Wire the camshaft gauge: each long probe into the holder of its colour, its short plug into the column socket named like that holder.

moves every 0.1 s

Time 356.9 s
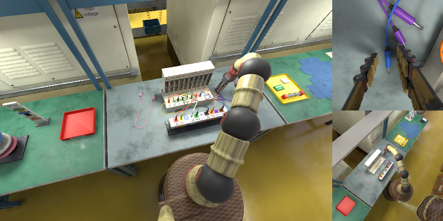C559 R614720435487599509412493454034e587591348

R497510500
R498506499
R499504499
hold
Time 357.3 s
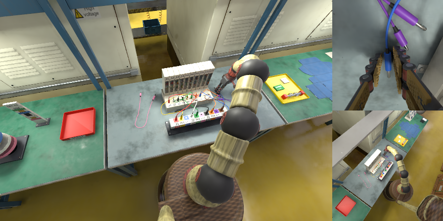C559 R613723435487599510412493454022e587594349

hold
hold
R499501499500500500485
hold
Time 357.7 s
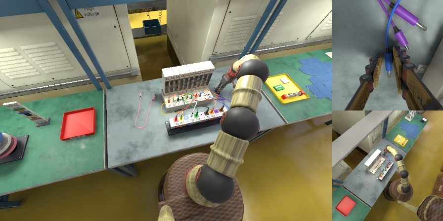C559 R614723435488599510412493454022e587594350

hold
hold
hold
hold
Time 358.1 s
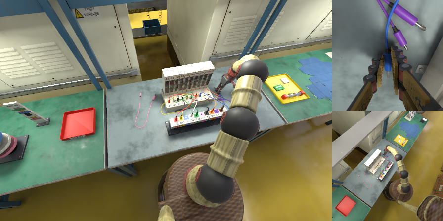C559 R613723435487599509412493454013e587594350

R500500499
hold
hold
hold
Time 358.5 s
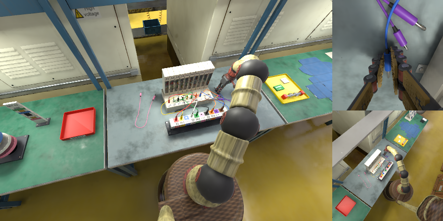C559 R613723435487599509412493454012e587595350

hold
hold
hold
hold
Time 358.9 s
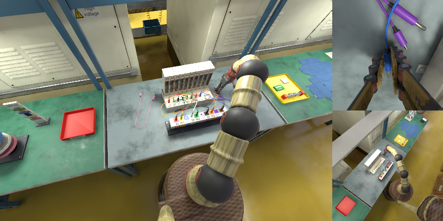C559 R613723435487599509412493454012e587594350

R500496499
R500492499
R499482498
R499472497499499499500
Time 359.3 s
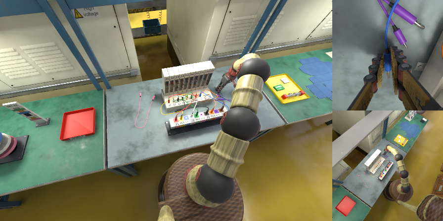C559 R613720435487599510412493454012e587592348

R500462496494494496500
R501455493488487492500
R503447486484482488500
R503441478482479484500
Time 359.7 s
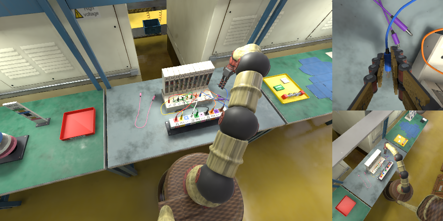C559 R614702431499600493421495439012e582586348

R502437471482477482500
R499438467483476480500
R494442464484475479500
R488446463486475479500
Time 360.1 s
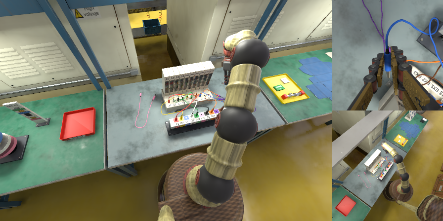C559 R613678418531592477445498416012e570570343

R480451462489474479500
R473456462491473479500
R464461463493472479500
R457466465495472480500
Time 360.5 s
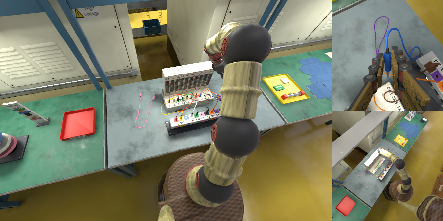C559 R602662404563576487480500402012e554552328

R450473468497473481500
R445478471499473483500
R441483474500474485500
R440487477501475487500e470485467
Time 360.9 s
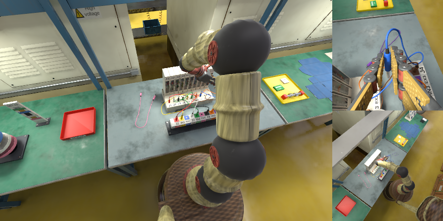C558 R581654393579559514518500402012e540541310

R439492480502476489500e473490472
R438495483503476490500e475494475
R437498484503476491500e476498478
R437498486504477492500e476500481
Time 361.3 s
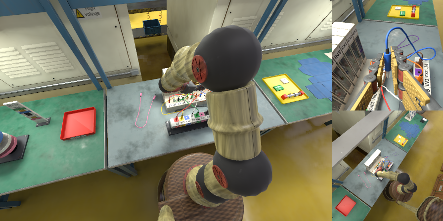C558 R555652387577546544550499413012e530538299

R436500487504477493500e477502485
R436503489504477494500e476504489
R436504490504477495500
R436505491505477496500
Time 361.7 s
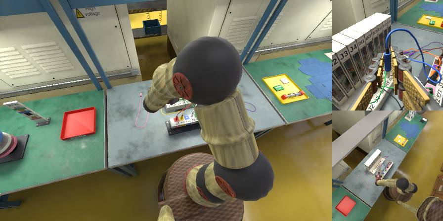C558 R529653383562536569575498434012e521538293

R436506492505477496500
R436508493505476496500
R435509494506475497500
R437509495506474498500
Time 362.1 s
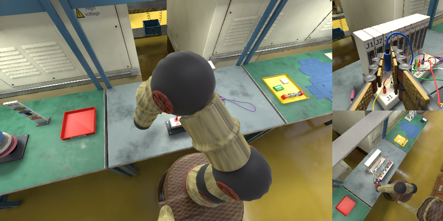C558 R502657380537527589592498462012e511543290

R444509495506473498500
R454509496506474499500
R472507497506479500500
R488505499505485500500
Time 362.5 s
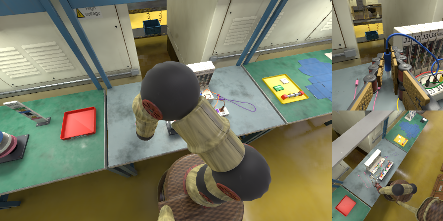C558 R486660379507518598600498493012e506548290

R499502501502492500500
hold
hold
R501498499
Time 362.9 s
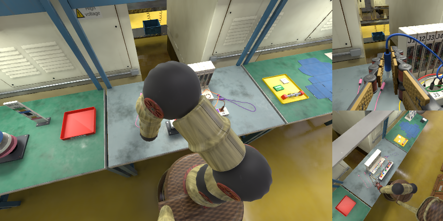C558 R485661379503518598600498497012e507549291

hold
R501498500501500500500
R502498500
hold
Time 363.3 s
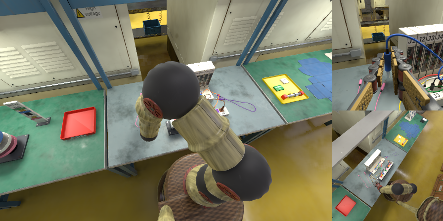C558 R485661379503517599600498497012e507549291

hold
B499495500
B496486500
B493474500
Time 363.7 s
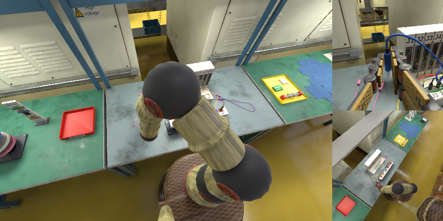C558 R487661379503517599600498497012e508549291

B490464500
B488455500
B486447500
B485441500
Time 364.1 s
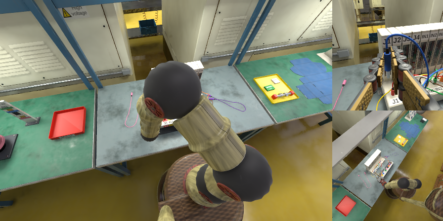C558 R487660379503517599600498497012e508549292

B484437500
B483435499
B482435499
B483436500
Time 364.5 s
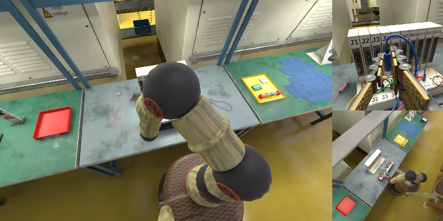C558 R485661379503517599600498497012e503549291

B484440500
B486446500
B487454499
B490462500
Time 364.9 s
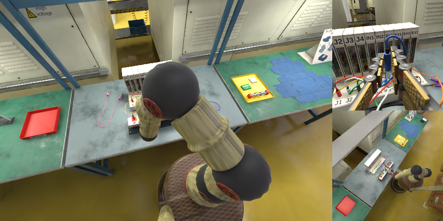C558 R484661379503517599600498498012e503549292

B493472500
B496483500
hold
hold
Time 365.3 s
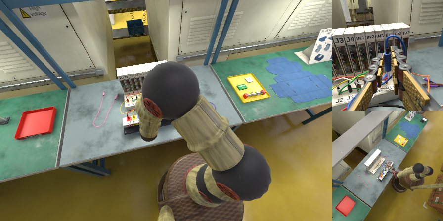C558 R484661379503517599600498498012e505549292

hold
hold
hold
hold
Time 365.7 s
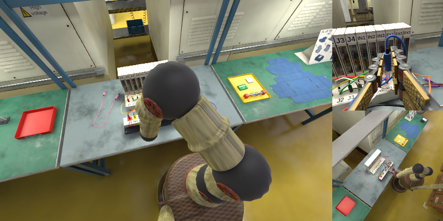C558 R486661379503517599600498497012e507549292

hold
hold
R490489491503499500500
R478480482506499501500
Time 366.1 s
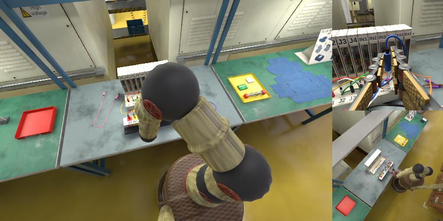C558 R483659377502515599600498498012e506549290

R467481468504499501500
R462490458499498501500
R463502452495498500500
R467514452491498500500
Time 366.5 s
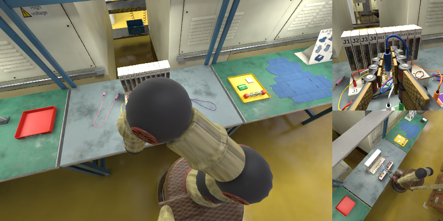C558 R468656361500517599600499500012e502547280

R475532463490500499500
R482546478490501499500
R490552498495503499500
R494547511500503500500
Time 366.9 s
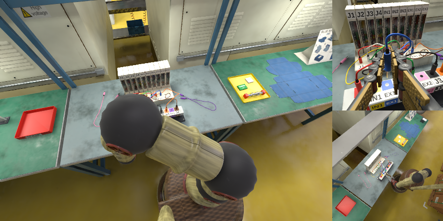C558 R461674354504525597600498497012e489554277

R499534514506503501500
R502521508508501501500
R503509502506500500500
hold
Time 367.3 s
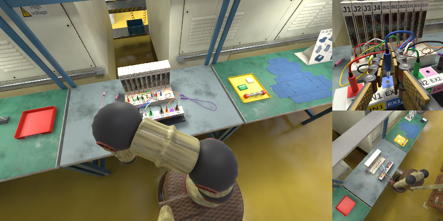C558 R461683357505517598600498495012e479568282

hold
hold
hold
hold
hold
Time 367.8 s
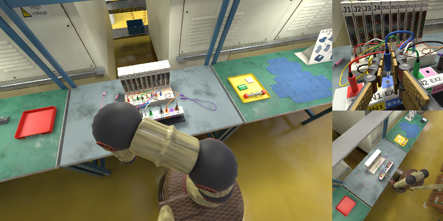C558 R461683357505517598600498495012e478568282

R502498501
hold
hold
hold
R501501497
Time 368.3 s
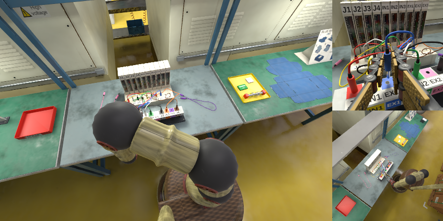C558 R461683358505518598600498495012e478568283

R500503496501500501500
R500504496
R499503496501500501500
R500502498
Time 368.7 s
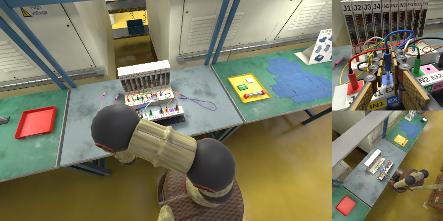C558 R461685357505517598600499495012e477571282

R501502500
R502501502
R502501501
R501503500
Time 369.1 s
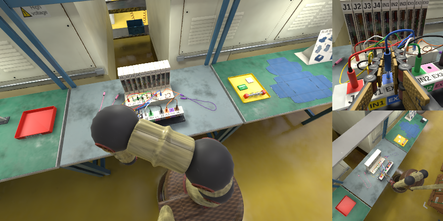C558 R461686357505516599600499495012e476572283

R501505499
R501503499
hold
hold
hold
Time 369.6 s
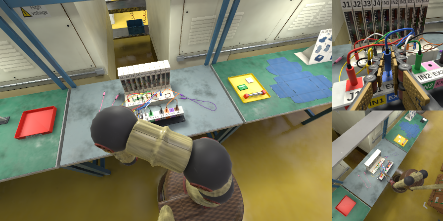C558 R461688357505516599600499495012e475573283

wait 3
R502500499
R502501499
R502504499
R501508499
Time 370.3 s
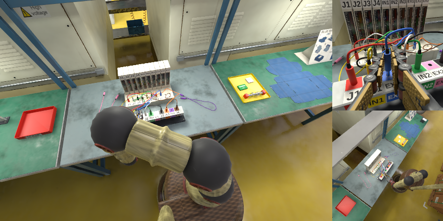C558 R461688357505516599600500495012e474574283

R501511499
R502511499
R502512499
R502514500
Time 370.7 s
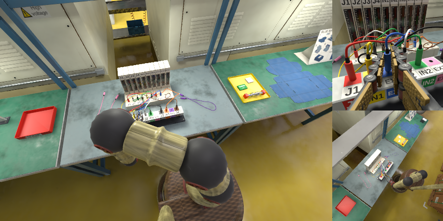C558 R460691358505515599600500495012e471578285

R502510500
hold
hold
R502503500
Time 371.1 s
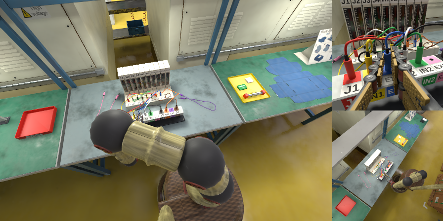C558 R460692358505514599600500495012e470580285

R502498500
hold
R502498499
hold
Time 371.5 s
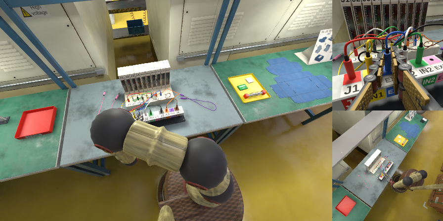C558 R461692357505516599600499495012e472577284

hold
R502498499500500500511
hold
hold
hold
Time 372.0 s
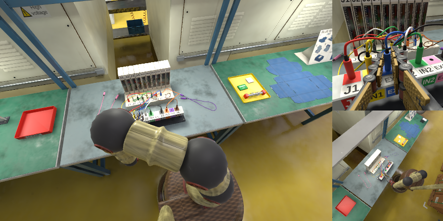C558 R461692357505516599600499495016e473577284

hold
hold
R500499499
hold
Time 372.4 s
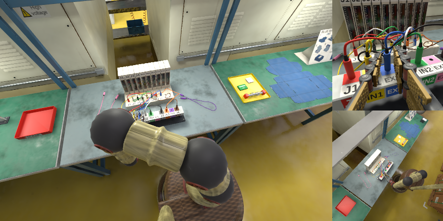C558 R461692357505516599600499495023e472577284

R501496496
R501491490
R501482485
R500471484
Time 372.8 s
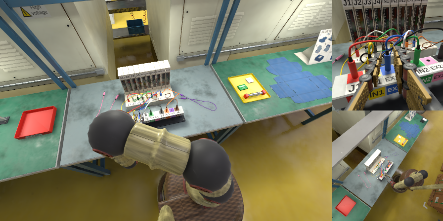C558 R461689354505516599600499495023e474575281

R500467488498505500516
R501472492494514501500
R498477495491523502500
R495478496488528504500
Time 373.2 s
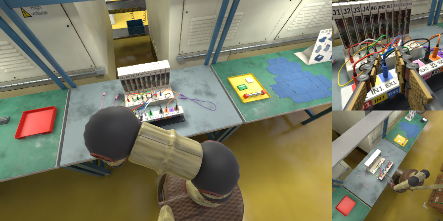C558 R460678350520523595598500479029e478563276

R491477498486531507500
R489478499486532510500
R486480501487532512500
R484482503488531513500
